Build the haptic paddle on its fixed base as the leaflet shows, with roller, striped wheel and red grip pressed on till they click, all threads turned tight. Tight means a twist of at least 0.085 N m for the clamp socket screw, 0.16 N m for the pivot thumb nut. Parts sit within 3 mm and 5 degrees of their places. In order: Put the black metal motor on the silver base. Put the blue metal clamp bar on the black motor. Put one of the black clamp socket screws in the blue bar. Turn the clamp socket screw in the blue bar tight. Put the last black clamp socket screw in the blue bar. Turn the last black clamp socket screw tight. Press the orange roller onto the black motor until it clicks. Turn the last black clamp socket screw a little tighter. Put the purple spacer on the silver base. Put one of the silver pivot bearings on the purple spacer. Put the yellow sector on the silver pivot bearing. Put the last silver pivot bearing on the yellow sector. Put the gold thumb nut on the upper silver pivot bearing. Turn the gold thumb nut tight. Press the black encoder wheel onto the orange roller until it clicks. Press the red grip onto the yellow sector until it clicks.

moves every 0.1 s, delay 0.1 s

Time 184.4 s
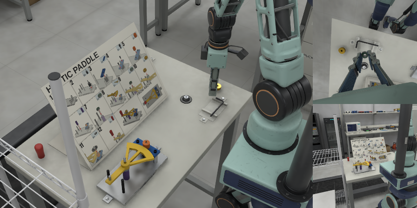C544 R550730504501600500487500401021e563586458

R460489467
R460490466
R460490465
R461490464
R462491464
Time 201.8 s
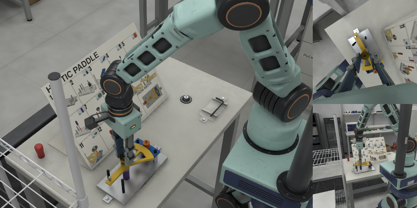C544 R480724428500600500442500581028e540592411

hold
hold
hold
R500501501500500500510
R500501501500500500508
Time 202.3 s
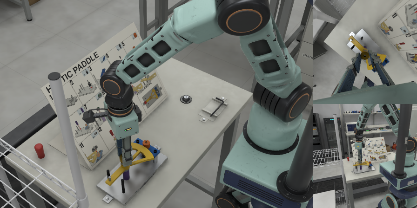C544 R480724428500600500459500591029e540593408

hold
hold
R500500500501487499500
R500500500501465499500
R500500500500449500500
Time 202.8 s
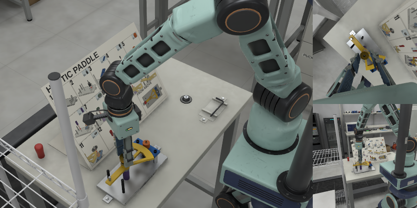C544 R480724428501600501445500584037e540593408

R500500500499445500500
R500500500500445500500
R500500500500445500500
R501500500500444499500
R500499500500445499500
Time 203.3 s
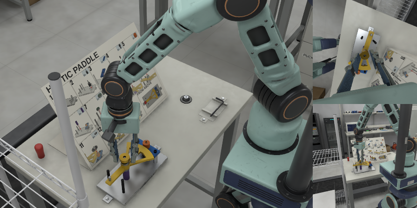C544 R481724428501600501400501495037e540591417

R499500499499445500500
R500500500499444500500
R500500501500444500500
R500500500500445500500
R500500499500445499500
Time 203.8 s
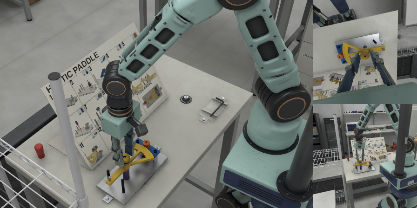C544 R480724428501600501456501410037e540590424

R500500500500445499500
R500500500500444500500
R500500500499446500500e501500508
R500500500500446499500
R500500500500445500500
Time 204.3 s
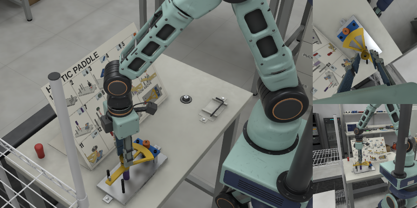C544 R480724428501600500556500417037e540590430

R500500500500444500500
R501500500500445500500
R500501500500445499500
R500501500500445499500
R500500500500444500500
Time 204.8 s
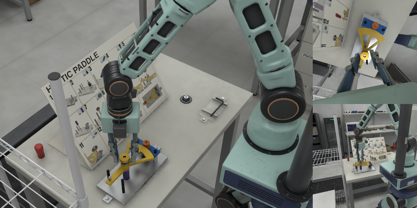C544 R480724428501600501600499509037e540590437

R500500500499445500500
R500501500499445500500
R500501500500446500500
R500500500500457500463
R500500500500479500500
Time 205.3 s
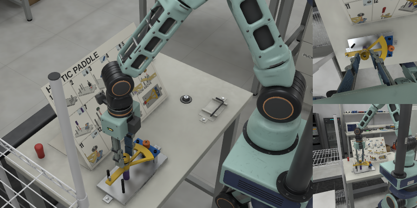C544 R480725428501600501544499590037e539592444

hold
hold
hold
hold
R501500500500513500500
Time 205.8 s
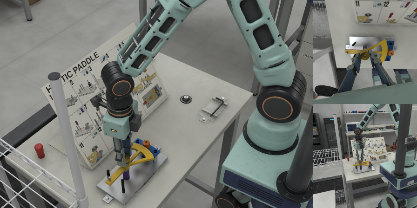C544 R480725428501600501534499594028e539592446

R501500500500536500500
R501500500500551500500
R501500500500556500500
R501500500500557500500
R500500500500556500500e501498484
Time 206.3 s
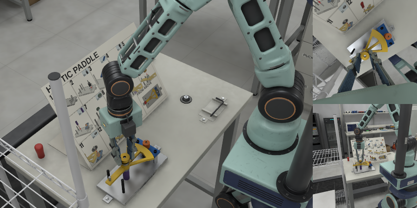C544 R480725428501600500590499543028e539591441

R500500500500556500500
R500500500500556500500
R500500500500555500500
R500500500500556500500
R500500500500556500500
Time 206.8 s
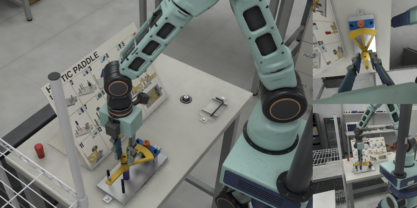C544 R480725428501600500582499442028e540590434

R500500500501555500500
R500500500501556500500
R499500501500556500500
R499500501500554500500
R499500501501555500500
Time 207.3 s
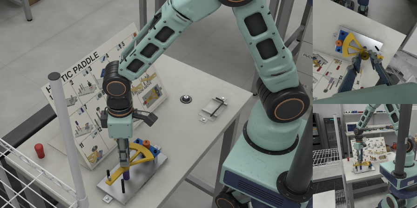C544 R481725428501600500489500401028e540590428

R499500501501555501500
R500499501501557501500e502501484
R500499501501556500500
R500499501501555500500
R500499502501556500500
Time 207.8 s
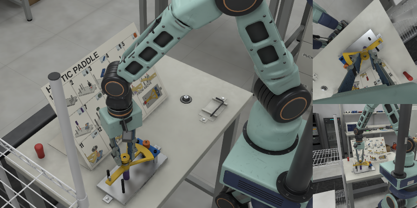C544 R480725428501600500408501460028e540591421

R500499502501555500500
R500499502501555500500
R500499502501556500500
R500499502501556500500
R500499502501555500500
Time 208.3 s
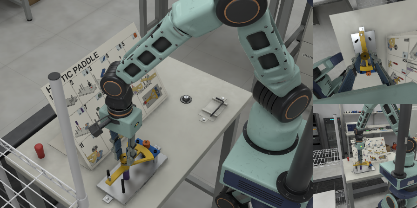C544 R480725428501600500420501560028e540592413

R501499502501544500500
R501499501501521500500e500503489
hold
hold
hold
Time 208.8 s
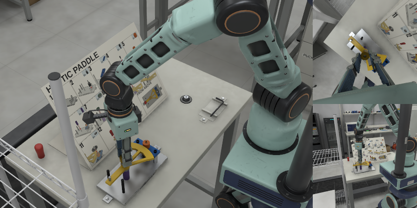C544 R480725428501600500459500591028e540594408

R501499501501499500510
R501499501501499500508
hold
hold
R500500500500487499500
R500500500500465499500
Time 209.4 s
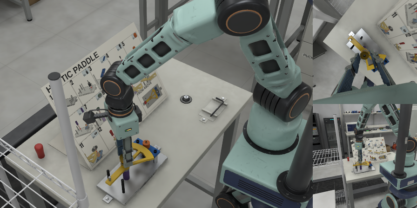C544 R480725428501600501459500591036e540593407

R500500500500449500500
R500500500500446500500
R500500500500444500500
R500500500499444499500
R500500500499445499500
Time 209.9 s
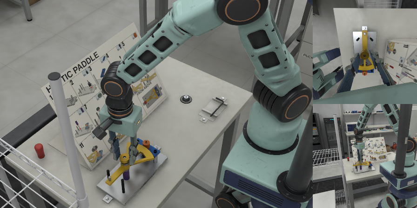C544 R480725428501600501403500526036e540591415

R499499500500445500500
R500499500500445500500
R500500500500445500500
R500500500500444500500
R500500500500444499500
